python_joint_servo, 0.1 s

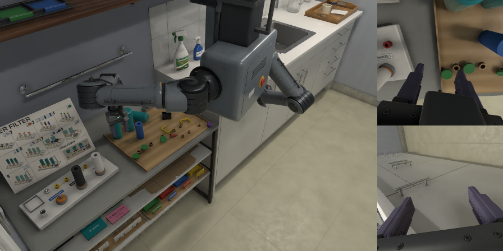R joints -56 -3 29 119 34 -48 -47, 18 -593 66, -4 -71 -70, -2 70 -71, 94. L joints 90 34 -113 94 -67 -2 123, 492 201 153, 0 0 -100, -44 -90 0, 56. Torso joints 502. Base. Camera -387 925 1118, 41 -64 -65, -84 -54 0
right.servo_j([-0.971, -0.058, 0.513, 2.078, 0.596, -0.845, -0.819])
right.gripper.move(0.094)
left.servo_j([1.569, 0.591, -1.975, 1.634, -1.168, -0.028, 2.154])
left.gripper.move(0.056)
torso.move(0.502)
base.move(0.000, 0.000, 0.000)

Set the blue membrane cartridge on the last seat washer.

right.servo_j([-0.973, -0.059, 0.514, 2.079, 0.593, -0.845, -0.816])
left.servo_j([1.544, 0.462, -1.965, 1.582, -1.166, -0.029, 2.234])
